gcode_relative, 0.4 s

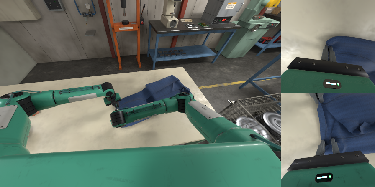R 398 116 817, 33 7 -94, 38 -92 6, 23. L 526 175 815, 2 -4 -100, 39 -92 5, 4. Base. Head -3 52. Camera 130 -3 1468, 62 -3 -79, -5 -100 0

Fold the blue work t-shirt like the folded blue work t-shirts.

T1 G91 G1 X1.0 Y-1.7 Z0.0 A-0.1 B-0.1 C0.1 S17.6
T2 G91 G1 X0.0 Y0.0 Z0.0 A0.0 B0.0 C0.0 S3.7
